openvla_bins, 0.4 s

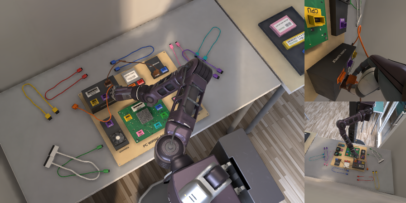R -161 -56 1629, -49 -46 74, -85 46 -27, 11, tips 14 24 104, 14 56 105, 6 38 53, -8 36 47, -18 35 43. Base. Camera 1583, 3 -40 -92

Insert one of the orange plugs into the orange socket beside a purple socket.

127 131 134 128 128 128 0 128 128 128 128 128 128 128 128 128 128 128 128 128 128 128 128 128 128
